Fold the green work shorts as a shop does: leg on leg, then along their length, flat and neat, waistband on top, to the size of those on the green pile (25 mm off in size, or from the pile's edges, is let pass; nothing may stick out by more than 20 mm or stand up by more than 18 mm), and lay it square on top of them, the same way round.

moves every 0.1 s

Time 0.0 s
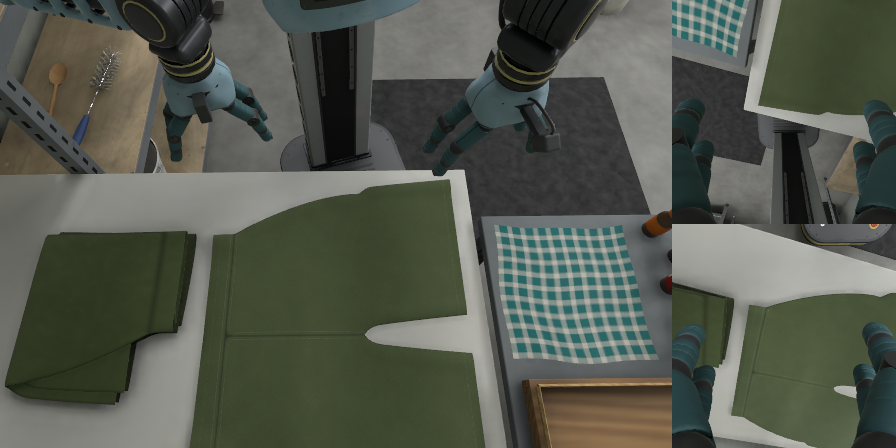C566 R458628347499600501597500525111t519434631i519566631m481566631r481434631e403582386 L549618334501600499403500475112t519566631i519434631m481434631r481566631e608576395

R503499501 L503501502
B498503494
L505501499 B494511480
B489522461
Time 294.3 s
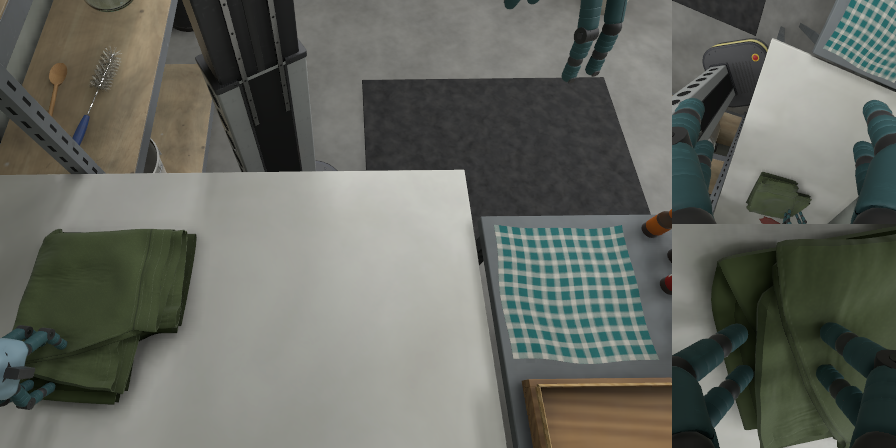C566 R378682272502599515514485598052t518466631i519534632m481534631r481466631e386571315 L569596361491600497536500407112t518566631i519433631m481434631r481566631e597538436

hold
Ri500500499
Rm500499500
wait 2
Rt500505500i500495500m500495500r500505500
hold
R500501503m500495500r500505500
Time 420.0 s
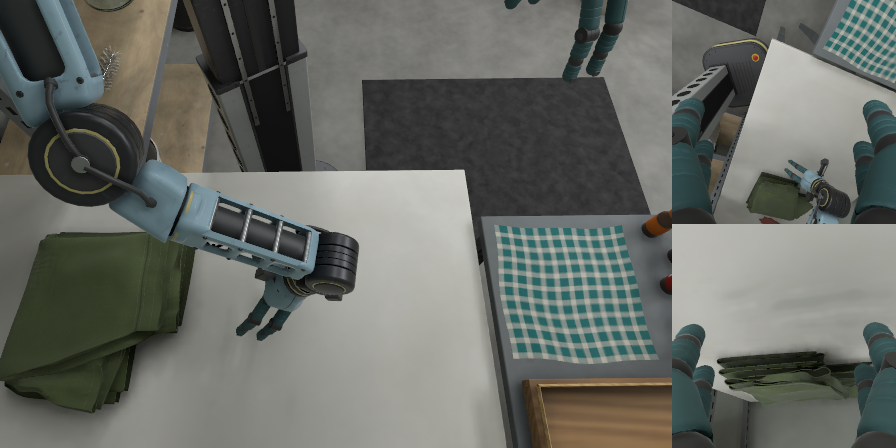C566 R468679299442581504490497401111t518434631i519566631m481566631r481434631e438590314 L570596361491600497536500407112t518566631i519433631m481434631r481566631e597538436

R512506497504486504500
R508504498503490503500
R504502499
hold
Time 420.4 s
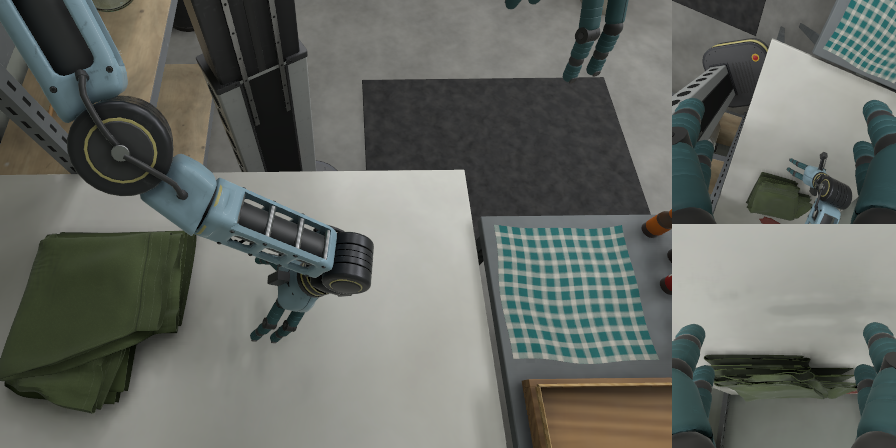C566 R471680298439579500500500400111t518434631i519566631m481566631r481434631e446590316 L570596361491599497536500407112t518566631i519433631m481434631r481566631e597538436

hold
hold
hold
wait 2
R498499501
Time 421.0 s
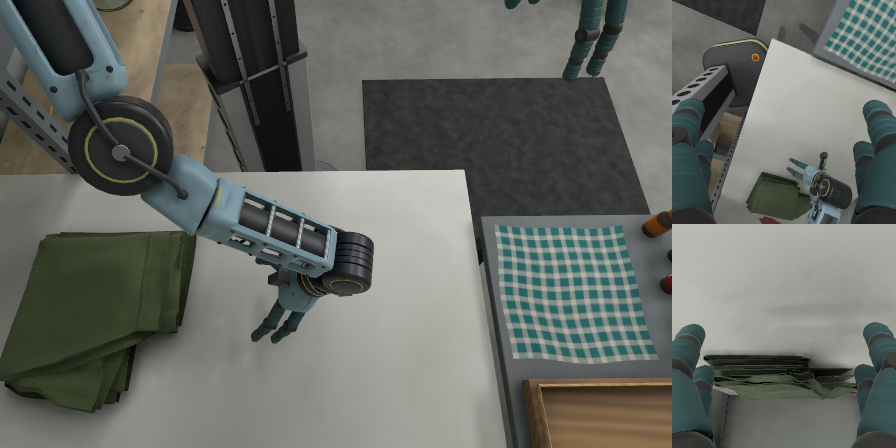C566 R471680298439579500500500400111t518434631i519566631m481566631r481434631e446590316 L570596361491599497536500407112t518566631i519433631m481434631r481566631e597538436

R497500501
hold
R498500500
hold
hold
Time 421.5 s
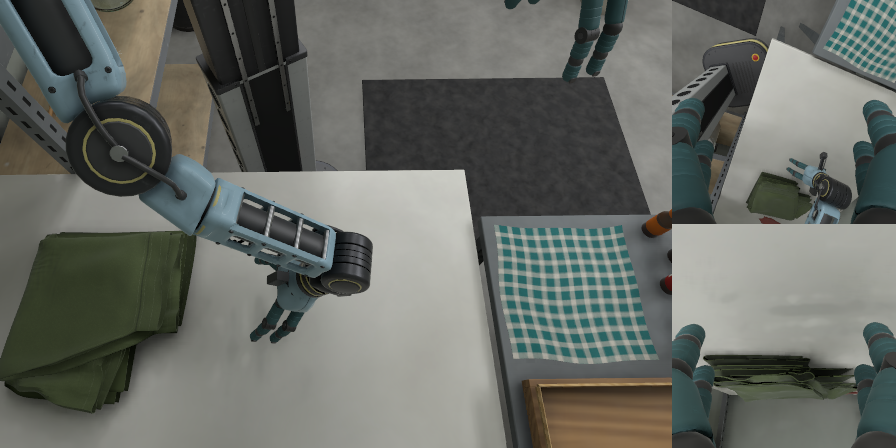C566 R470680298439579500500500400111t518434631i519566631m481566631r481434631e446590316 L570596361491599497536500407112t518566631i519433631m481434631r481566631e597538436

hold
R494497502500500499500t500512500i500488500m500487500r500512500
R488494505500500498500
R482491507501500497500t500510500i500489500m500489500r500511500
R480490508501500496500t500510499i500489499m500489499r500510499
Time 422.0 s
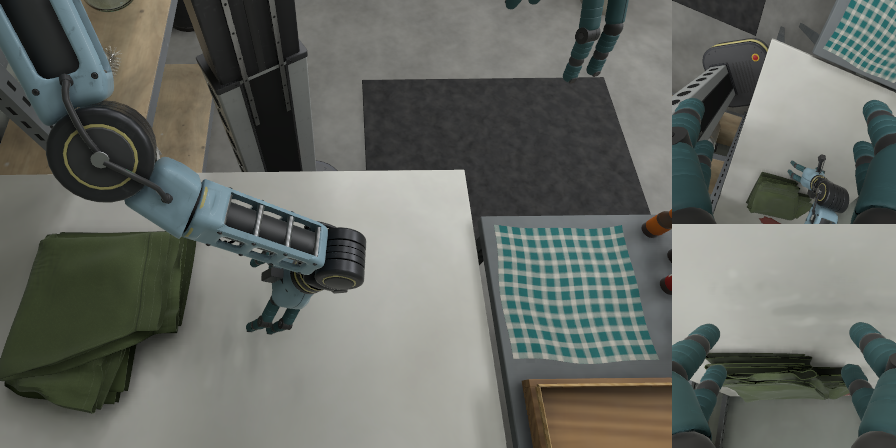C566 R468679300441580500501500400093t518446632i519555631m481554631r481445631e440590314 L570596361490599497536500407112t518566631i519433631m481434631r481566631e597538436

R478489508502500496500t500510500i500489500m500489500r500511500
R477488508502501496500t500511500i500488500m500489500r500511500
R475488509502501496500t500503500i500493500r500506500
R474488510502501495500t500514499i500478498m500478498r500522498
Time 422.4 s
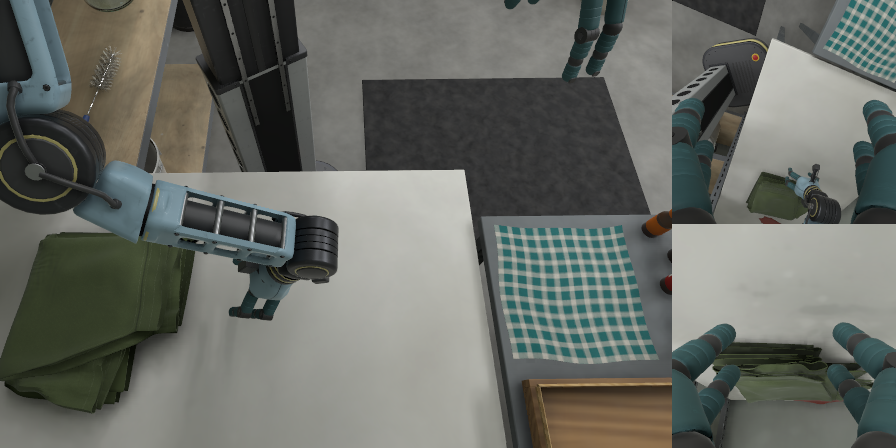C566 R461675303445583501500502400069t518457631i519543631m481543631r481456631e427588311 L570596361491599497536500407112t518566631i519433631m481434631r481566631e597538436

R471488511502501495500t500503500i500495500m500495500r500505500e459493496
R470488511502501495500t500515498i500480497m500480497r500521497
R468489511503501495500t500496500i500508500m500508500r500493500
R467490512503501494500
